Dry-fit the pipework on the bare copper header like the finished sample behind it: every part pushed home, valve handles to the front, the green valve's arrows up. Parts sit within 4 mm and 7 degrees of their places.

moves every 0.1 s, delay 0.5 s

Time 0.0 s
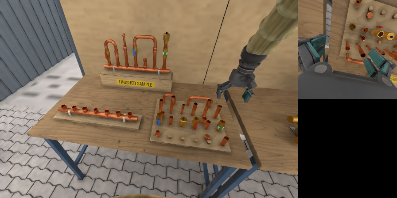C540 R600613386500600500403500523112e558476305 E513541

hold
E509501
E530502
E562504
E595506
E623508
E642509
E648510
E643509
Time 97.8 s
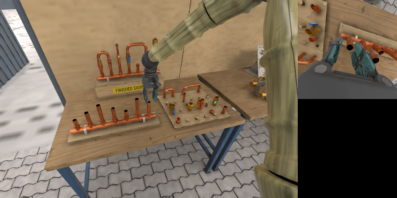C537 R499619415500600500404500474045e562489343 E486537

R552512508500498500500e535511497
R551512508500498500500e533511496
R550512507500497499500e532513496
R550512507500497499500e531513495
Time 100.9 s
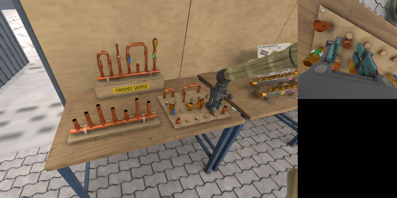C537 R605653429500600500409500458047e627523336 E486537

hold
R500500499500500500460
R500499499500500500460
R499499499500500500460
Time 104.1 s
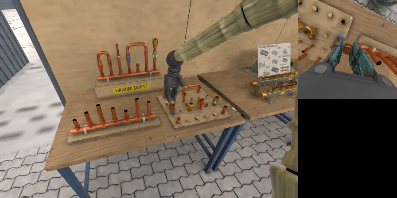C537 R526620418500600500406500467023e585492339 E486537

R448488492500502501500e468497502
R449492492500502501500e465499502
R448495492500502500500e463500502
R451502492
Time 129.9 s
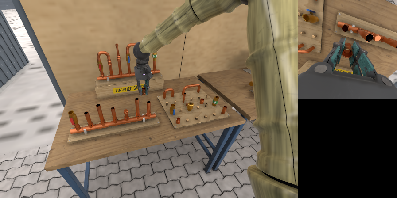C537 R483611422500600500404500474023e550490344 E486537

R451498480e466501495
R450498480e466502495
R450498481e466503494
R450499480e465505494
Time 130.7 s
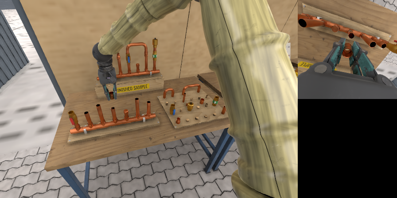C537 R443608407500600500404500474023e524489341 E486537

R475516490e478512500
R486514494e487509502
R495508498
hold
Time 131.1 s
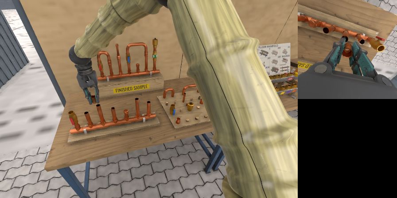C537 R421609399500600500404500474023e509492338 E486537

hold
hold
hold
hold
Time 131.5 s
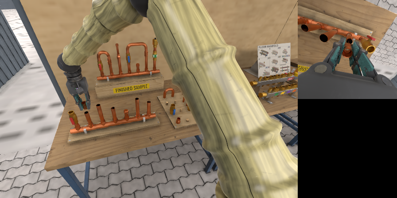C537 R411615395500600500404500474023e499496338 E486537

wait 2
R501503496
R501506492
R501508492
R500508494
R500509497
R500509499
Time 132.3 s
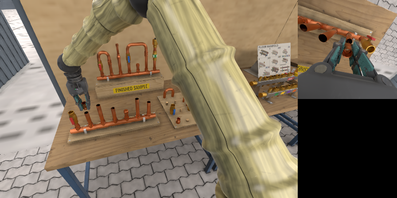C537 R411615395500600500404500474023e499497338 E486537

R500509500
R500510500
R500512500
R500511500
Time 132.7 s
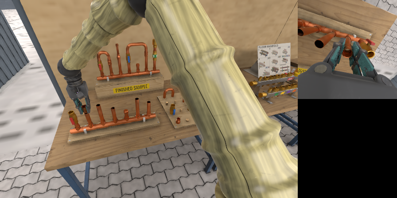C537 R412619392500600500404500474023e498496338 E486537

R500506500
hold
hold
R500500500500500500500
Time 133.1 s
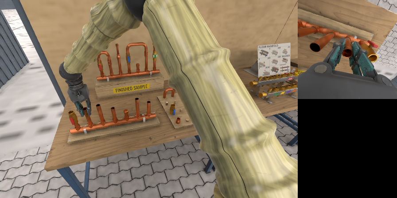C537 R412623392500600500404500474023e497498338 E486537

hold
hold
hold
R500500500500500500519
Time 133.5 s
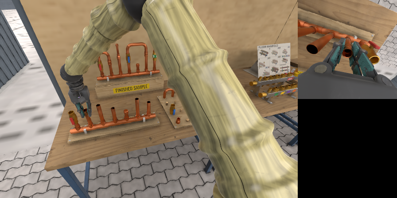C537 R412625392499600500404500474023e496499339 E486537

hold
hold
hold
hold
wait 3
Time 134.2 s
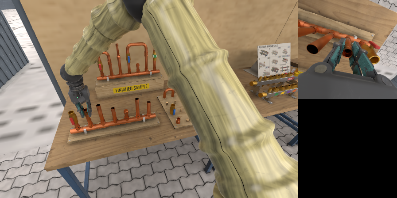C537 R412625392499600500404499474023e496499339 E486537

R500499500
R500496499500500499500
R500492499
R500486499
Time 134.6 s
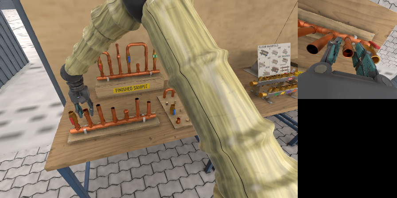C537 R412625392499600500404499474042e496499339 E486537

R501481500
R505475501
R514473502500501500504
R528479503500504500500
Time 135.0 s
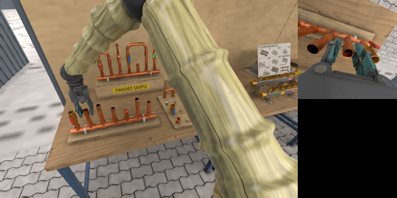C537 R412624392500600500404500474042e496499339 E486537

R541487505499506500500e531483498
R550494506499508500500e535484499
R554498507500510500500e534484497
R554500506500510499500e533485496
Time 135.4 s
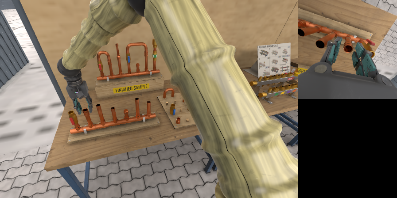C537 R413617392500600500404500474042e498495336 E486537

R553499506500510499500
R554500507500510500500
R555500507500510500500
R555500506500510499500e532490495
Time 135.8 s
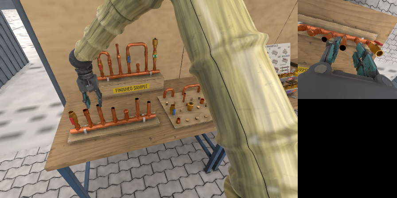C537 R429610394500600500402500482046e511487334 E486537

R554499507500510499500
R554499507499510499500
R553501507500510500500
R553504506500510500500
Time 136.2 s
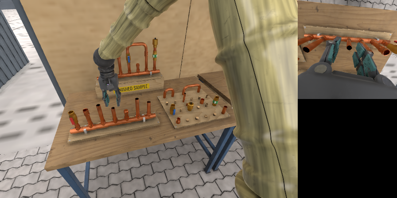C537 R452610396499600500400499497046e525481332 E486537

R552509506500509499500e526498499
R549518506500509499500
R547526506500509499500
R545529506500508499500
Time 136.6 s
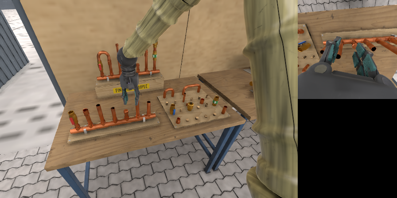C537 R476610399500600500401500512046e539477330 E486537

R544529506500508499500
R545530505500508500500e517512512
R545531506500508500500e519513513
R545531506500508500500e517514513
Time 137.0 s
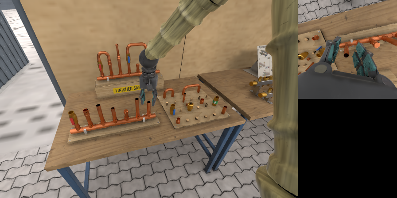C537 R498615402499600500403499526046e551476329 E486537

R543529505500508499500e515514513
R539529504501507499500e515515513
R532526504501505499500e512514512
R522521503e507512510
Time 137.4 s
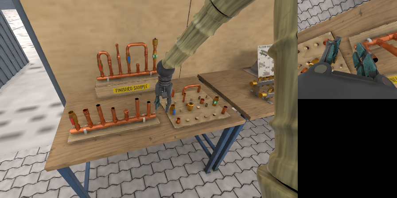C537 R521629404499600500408500539046e560482335 E486537

R511513502e502507507
R504505500e500503503
Re499500501
hold
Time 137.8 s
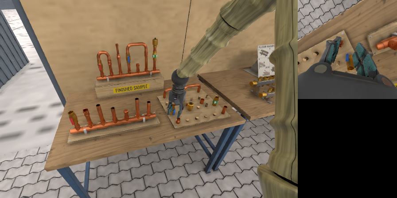C537 R537641406500600500412500548046e566487340 E486537

R500500500
hold
hold
hold
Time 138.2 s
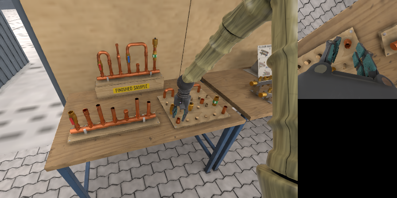C537 R543647407500600500413500550046e568490343 E486537

hold
R499500500
hold
R499499500
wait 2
R499508499
R499517499
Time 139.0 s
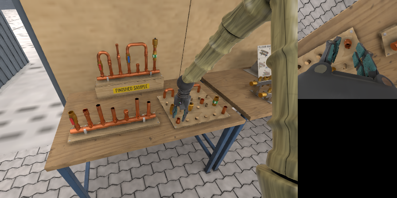C537 R543647407500600500413500550046e568490343 E486537

R499523499
R499522500
R500517500
R500511500
hold
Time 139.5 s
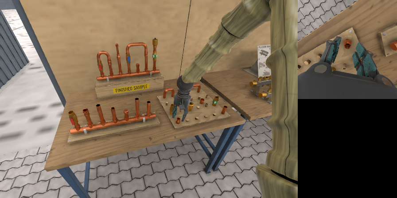C537 R543648407500600500413500550046e567491344 E486537

hold
hold
R499500499500500500460
R499500500500500500460
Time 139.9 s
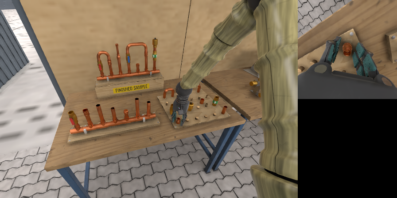C537 R543657407500600500413500550046e565496349 E486537

R500500500500500500460
R500500500500500500472
hold
hold
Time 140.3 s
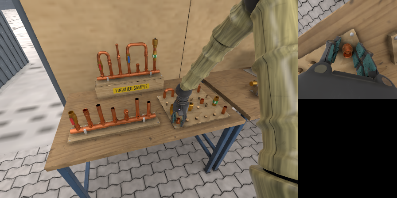C537 R543659407500600500413500550046e565497350 E486537

R500497499
R500492499
R500486500
R500482500
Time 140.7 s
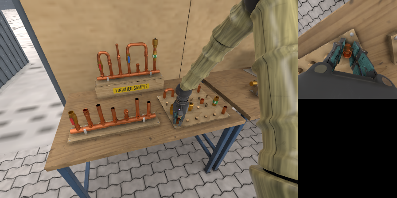C537 R543659407500600500413500550023e565497350 E486537

R497477500
R492470499
R481466498500498500500
R468465497500495500500e492483484
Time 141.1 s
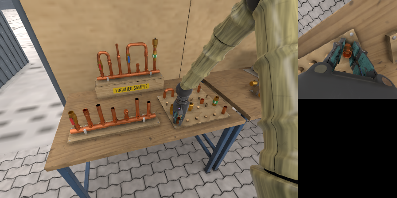C537 R543657407500600500413500550023e565496349 E486537

R459466497499492500500e488485486
R455468496499491500500e486487487
R454468496500491500500e486488488
R454468496500490500500
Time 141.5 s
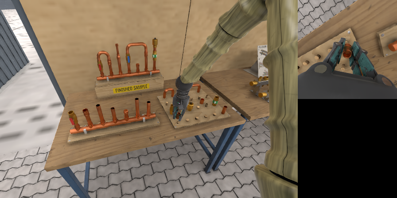C537 R540646406500600500413500550023e565490343 E486537

R453468497500490501500
R453470497500490501500
R453471496500490500500
R452472496500490500500e484495495
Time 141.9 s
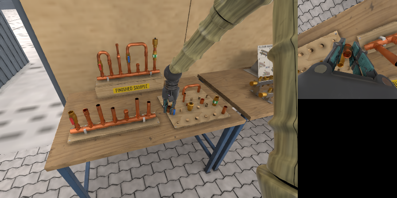C537 R523631405501600500408501539023e560483336 E486537

R449476496500490501500e484499499
R448484496499489501500e479502502
R446490496499489500500e475506505
R444494496500488500500e473508507
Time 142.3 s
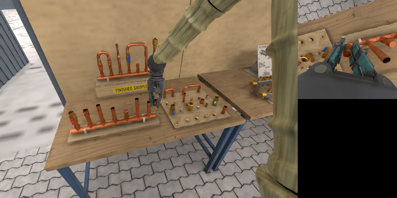C537 R500616404501600500403501523023e551477331 E486537

R444496496500488501500e471509508
R445496496500489501500e471509507
R445496496500489501500e470511508
R445496496500488500500e470512507
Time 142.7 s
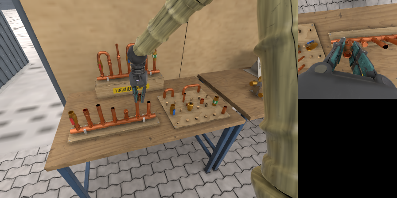C537 R481609403501600500400501509023e544477330 E486537

R446497496501488500500e470513507
R449498496501489501500
R458501496500492501500
R472504498
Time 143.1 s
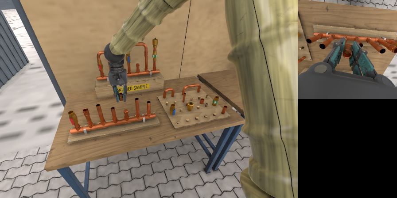C537 R457607401501600499400501492023e531481333 E486537

R485505499
R495502500
R499500499
hold
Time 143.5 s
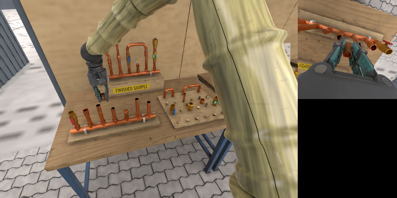C537 R434606400501600500403501476023e518486336 E486537

R500500500
hold
hold
hold
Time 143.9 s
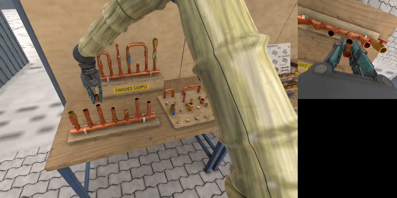C537 R428607399500600500403500474023e512489337 E486537

hold
R501500500
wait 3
R499502495
R499505491
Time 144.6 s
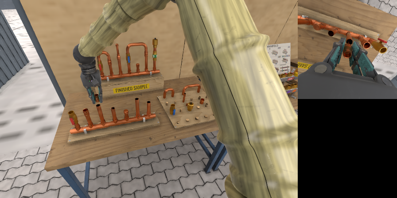C537 R428607399500600500403500474023e512489337 E486537

R499508491
R499509494
R500509497
R500509499
R500510500
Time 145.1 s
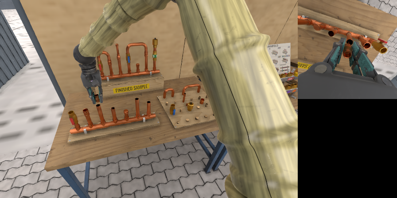C537 R428608399500600500403500474023e512489337 E486537

R500511500
R500511500
R500510500
R500506499
